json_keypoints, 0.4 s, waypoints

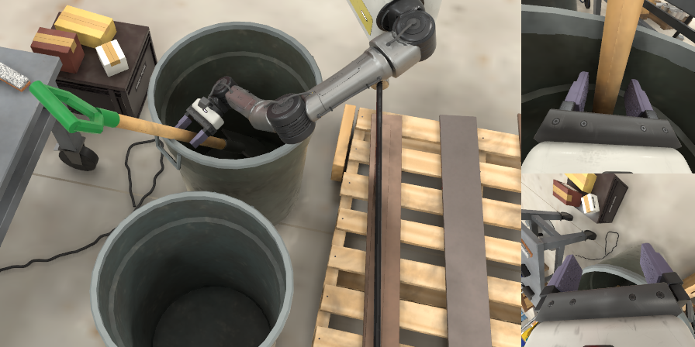R 405 -293 711, 46 -34 -82, -89 -11 -45, 94. L 643 101 539, 88 39 -27, 41 -91 0, 58. Base. Camera 770 1202 2274, -14 -46 -88, -94 34 -3
{"right": {"points": [350.4, -251.7, 808.9, 455.7, -286.7, 736.0, 354.5, -299.4, 685.0]}, "left": {"points": [538.0, 54.3, 572.0, 659.2, 65.6, 539.0, 627.4, 136.9, 539.0]}, "base": [0.0, 0.0, 0.000]}

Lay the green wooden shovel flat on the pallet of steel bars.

{"right": {"points": [350.3, -251.8, 808.9, 455.6, -286.8, 735.9, 354.4, -299.5, 685.0]}, "left": {"points": [539.5, 55.4, 570.4, 652.7, 84.7, 537.2, 637.2, 119.5, 537.2]}, "base": [-0.1, -0.1, 0.000]}
